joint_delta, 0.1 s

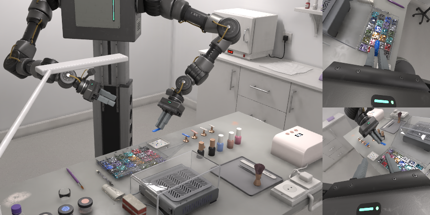R joints 43 11 -62 90 -54 -3 -139, 422 136 243, -16 87 -46, 99 16 -4, 51. L joints 55 71 -116 114 10 -17 -118, 408 341 136, 54 -42 -73, -62 -78 0, 12. Torso joints 886. Camera 1917 519 846, -92 -11 -38, -13 99 3

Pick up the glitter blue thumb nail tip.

R506452464429514490459495 L540502498490429575463496
